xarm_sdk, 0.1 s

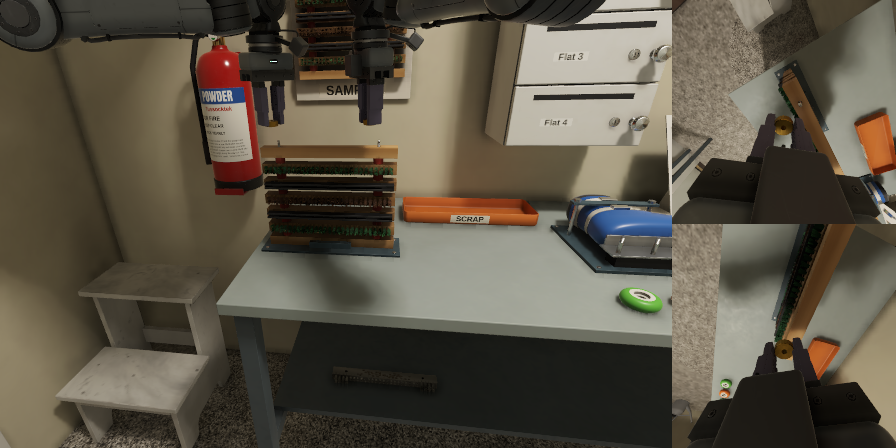R 209 -105 308, 2 -1 -100, 87 49 1, 26. L 202 99 308, 1 3 -100, 77 -64 -1, 26. Base. Camera -514 -140 402, 90 14 -41, 14 -99 -3
right.set_servo_cartesian([208.9, -104.5, 308.0, 179.2, 1.1, 119.4])
right.set_gripper_position(233)
left.set_servo_cartesian([201.9, 99.5, 307.7, -179.6, -1.8, 50.3])
left.set_gripper_position(235)
base.move(0.0, 0.0, 0.0)

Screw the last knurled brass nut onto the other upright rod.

right.set_servo_cartesian([229.2, -118.7, 317.0, 179.8, 0.3, 119.9])
right.set_gripper_position(113)
left.set_servo_cartesian([227.2, 97.6, 317.7, -180.0, -0.3, 58.3])
left.set_gripper_position(109)
